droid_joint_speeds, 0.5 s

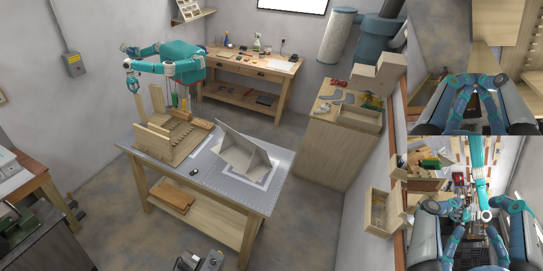R joints 25 61 -1 121 143 -56 -3, 350 -193 1409, 0 100 0, 71 0 71, 56, tips 0 -34 123, 35 0 123, 0 35 123, -35 0 123. L joints 94 29 -70 55 92 -101 17, 568 130 1259, -1 7 -100, -88 47 4, 2, tips 0 8 122, 7 0 122, 0 -7 122, -8 0 122. Torso joints 651. Base. Camera 1235 1665 2123, -52 -57 -63, -74 67 0

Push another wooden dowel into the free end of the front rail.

[-0.01, 0.00, 0.01, 0.01, 0.01, 0.00, 0.00, 0.56, 0.000, 0.000, 0.000, 0.000, 0.000, 0.000, 0.000, 0.000, 0.000, 0.000, 0.000, 0.000, 0.04, 0.00, 0.02, -0.02, 0.01, -0.04, 0.00, 0.96, 0.000, 0.026, 0.014, 0.040, 0.000, 0.024, 0.000, -0.039, 0.023, -0.042, 0.000, 0.025, 0.000, 0.000, 0.000, 0.000]
